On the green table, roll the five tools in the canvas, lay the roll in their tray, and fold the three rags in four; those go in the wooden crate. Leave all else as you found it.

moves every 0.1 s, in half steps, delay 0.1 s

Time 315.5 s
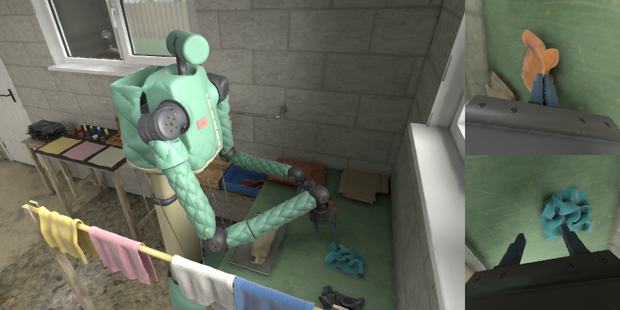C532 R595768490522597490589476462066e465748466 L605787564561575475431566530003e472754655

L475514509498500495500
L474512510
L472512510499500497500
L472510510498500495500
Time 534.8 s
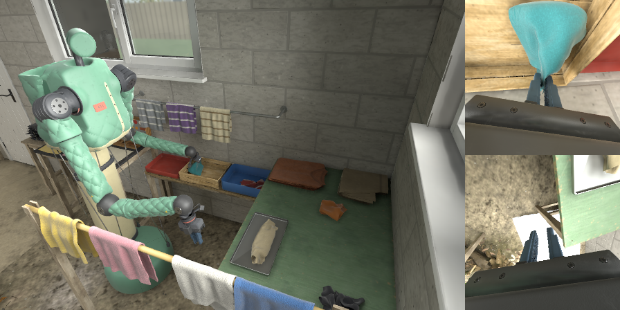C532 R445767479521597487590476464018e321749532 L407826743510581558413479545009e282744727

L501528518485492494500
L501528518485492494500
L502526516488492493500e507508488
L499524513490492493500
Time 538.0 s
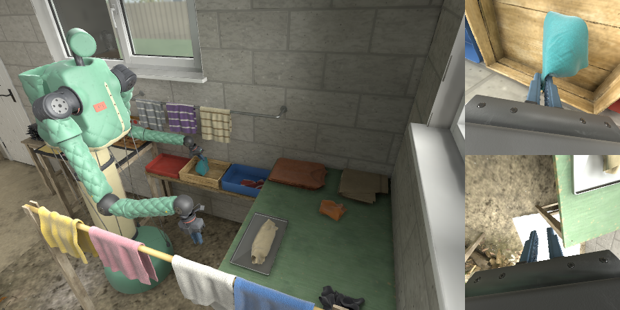C532 R445767479521597487590476464018e321749532 L420820738544589509418536545009e274737734

hold
hold
hold
hold
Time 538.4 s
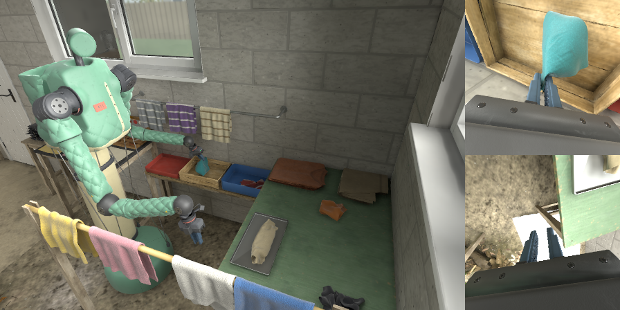C532 R445767479521597487590476464018e321749532 L420820738544589509418536545009e274737734

hold
hold
hold
hold
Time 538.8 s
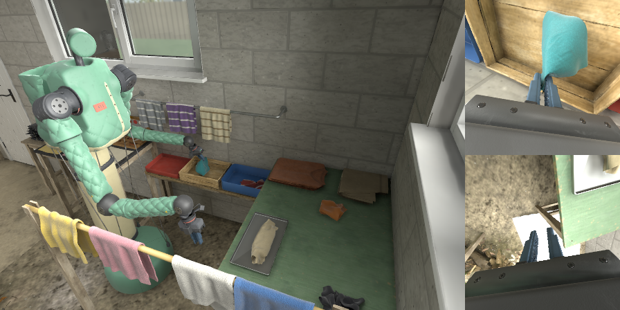C532 R445767479521597487590476464018e321749532 L420820738544589509418536545009e274737734

hold
L515498491499502497500
L529500482497504497500e530516496
L535504478497504497500
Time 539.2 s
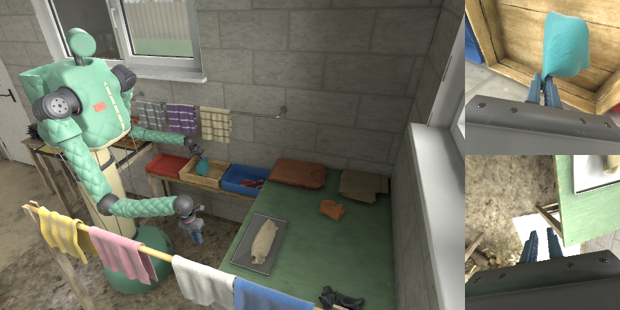C532 R445767479521597487590476464018e321749532 L422820737545589508419537545009e275738734

L530506480497504497500
L523504486497504497500
L512506492497504497500
L502512494498502499500
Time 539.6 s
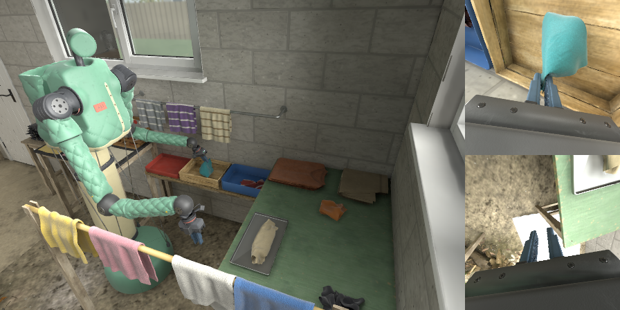C532 R445767479521597487590476464018e321749532 L428822734547588505421539547009e280740734

L497514497499500502500
L496518500500498504500
L493520501502498505500
L492522503e512510488
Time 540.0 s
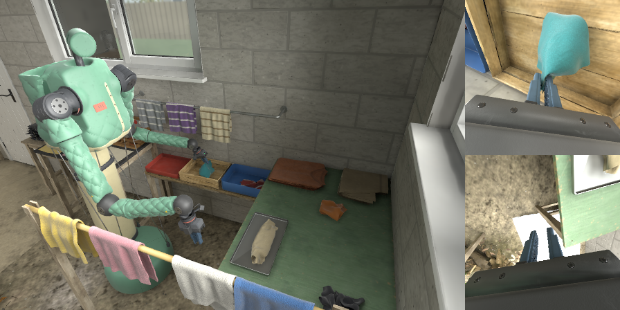C532 R445767479521597487590476464018e321749532 L428826734545589505420538546009e282741734

L490520502503500503500
L485518504503498508500
L482514505504496511500
L479512508504496511500
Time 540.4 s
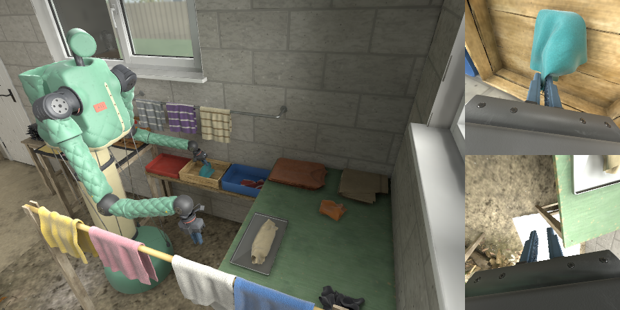C532 R445767479521597487590476464018e321749532 L426830734541591507418533546009e283742733

L476512509504496511500
L473512512504496511500
L473510512504496511500e503504493
L470510513504496511500
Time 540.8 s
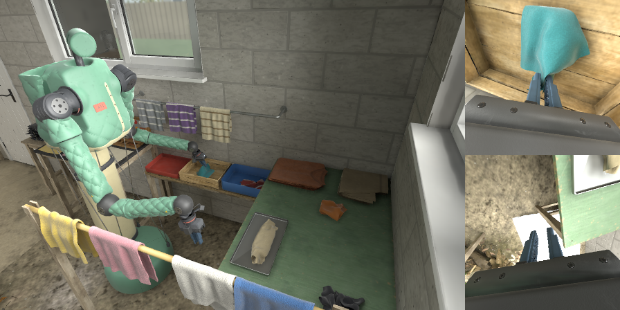C532 R445767479521597487590476464018e321749532 L421834737533594512414525545009e283742732

L473510512504496511500
L473512512505496513500
L475510513505494513500
L475510513505494513500
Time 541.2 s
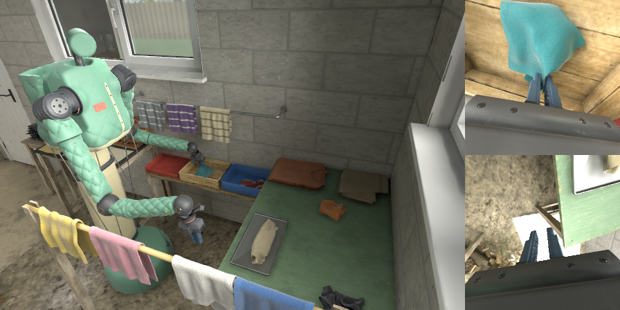C532 R445767479521597487590476464018e321749532 L416836739526596515411517543009e283742732

L473510512506496511500
L472510514506496511500e507504494
L471510516505496513500e509506495
L472510514505494513500
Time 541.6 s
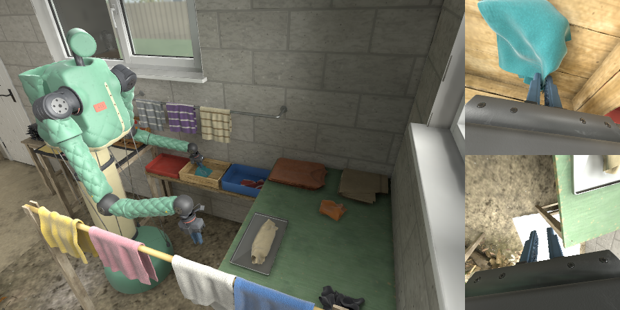C532 R445767479521597487590476464018e321749532 L410839743515597520409506540009e283742731

L475508513505496513500
L483504508
hold
hold
